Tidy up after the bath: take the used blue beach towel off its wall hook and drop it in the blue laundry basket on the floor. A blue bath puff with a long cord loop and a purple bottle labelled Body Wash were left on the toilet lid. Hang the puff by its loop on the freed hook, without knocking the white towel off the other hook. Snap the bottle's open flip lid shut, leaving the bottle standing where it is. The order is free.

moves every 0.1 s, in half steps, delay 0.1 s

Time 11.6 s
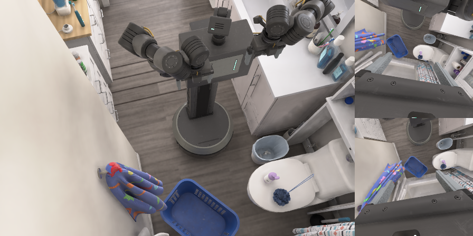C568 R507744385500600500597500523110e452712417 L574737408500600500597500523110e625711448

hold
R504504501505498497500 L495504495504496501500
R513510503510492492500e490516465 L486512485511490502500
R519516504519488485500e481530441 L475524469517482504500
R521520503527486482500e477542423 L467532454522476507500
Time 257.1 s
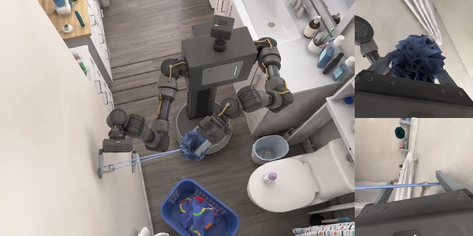C568 R433767303507512401407464489110e460826353 L504773330429537440525434429106e598781386

R470530504504510468500 L458514505483502490500
R474528503 L464514503490504492500
R476528504 L471514501
hold
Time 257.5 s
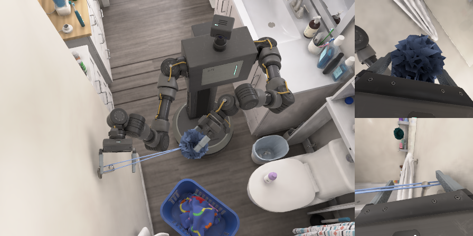C568 R433767303507512401406467489110e460826353 L503773331431531434524424440106e600783385

hold
hold
R472530503506510467500 L464514503504506491500
R468532504506510466500 L458516505
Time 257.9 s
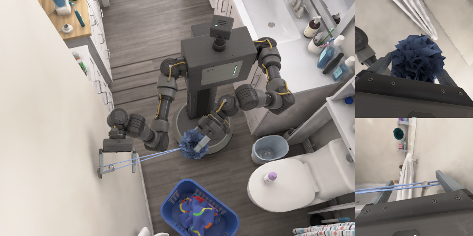C568 R433767303507512401406467490110e460827353 L503773331431530434524423440106e601783385

R466532503504508466500 L452518512501504489500
R468532502501506465500 L447518520499502490500
R467532500501504465500 L446518524499500488500
R467532500501504465500 L448518524499500488500
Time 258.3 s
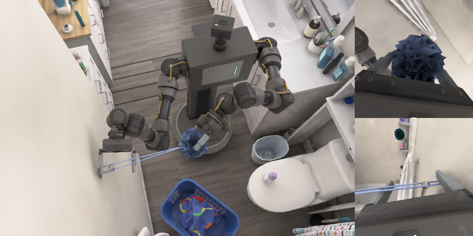C568 R433767303509511401406468488110e461826353 L503773333434529431525422443106e599782386

R471530501 L461518516499502490500
R478528502506510467500 L475516508504504491500
R484526502 L489516505504504493500
R489524505 L501514504502504493500
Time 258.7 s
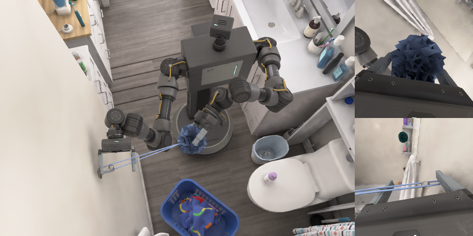C568 R433767303513509401406469485110e464824352 L502773336438527427526419448106e598781386

R491524504506516467500 L509512487498508490500
R490524502506522467500 L515514471493514487500
R494526501506522467500 L519516462489514488500
R496528501508520465500 L519516460489514488500
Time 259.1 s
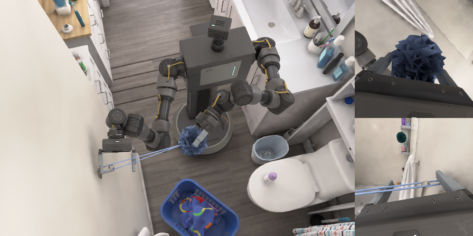C568 R433767303509508401405470488110e464826353 L503773333435525428522416451106e603784385

R496528499508518465500 L518516456489512488500
R498530499507516463500 L515514455487512489500
R495530497505514464500 L507514463487510489500
R493532498505510464500 L497514474489506490500
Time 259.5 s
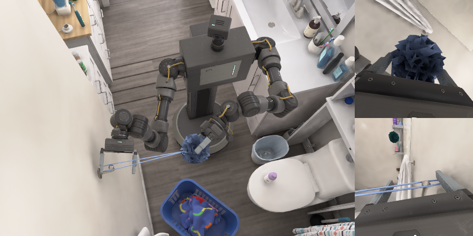C568 R432767302499508400404471499110e461831354 L505773326428518433515410459106e608790383

R491534498 L489516482494504491500
R489534497505502464500 L483514490496502491500
R489534497 L482514492
R489534497
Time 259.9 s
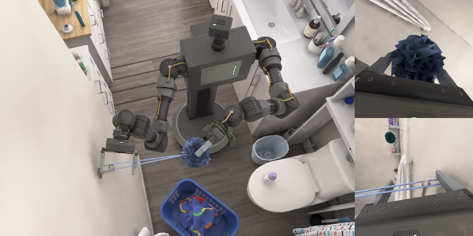C568 R432767302495507400404472502110e460832354 L506773323427515434513408464106e609792383

hold
hold
R483536498505502464500 L474516494500504492500
R479536499 L468518496499508490500
R477536500503502462500 L462518497499508488500
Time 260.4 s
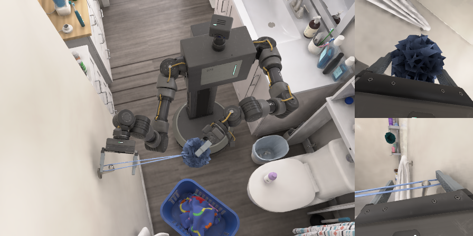C568 R432767302495507400404472503110e460832354 L506773323427515433513407465106e608792383

R473536499 L456520499498506486500
R471536499503498462500 L452520514497500486500
R471536499501492463500 L448520530495494487500
R471536499500490461500 L444518539494490485500
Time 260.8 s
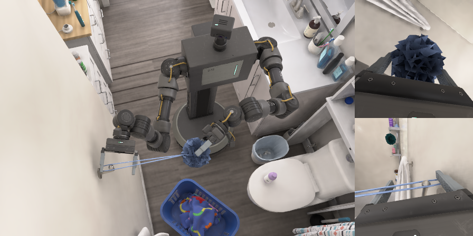C568 R432767302496505400404472502110e462831354 L505773323427514433513407467106e607792383

R468536498500490461500 L442518538497490486500
R466536496501492463500 L439522536497490486500
R466536494504494466500 L440524532499492488500e463472507
R467538492508498467500 L447526518502498491500
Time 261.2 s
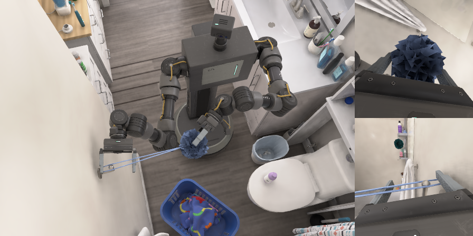C568 R433766303508500400404475492110e471825352 L503772332436512424514404474106e603788384

R471536491 L459526502
R473536492513508470500 L471524493504506493500
R480534493 L482522492505504495500
R484532496513508472500 L490522494503502495500
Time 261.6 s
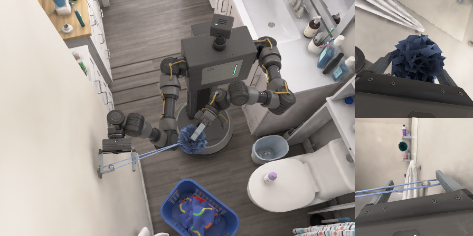C568 R433766303513497401404475488110e473822351 L502772336439510421514404476106e602785384

R491530496511508470500 L499520494
R492528494507512469500 L508520482499504494500
R492528492504516468500 L514522465492508492500
R493530489503518470500 L517526454492510492500
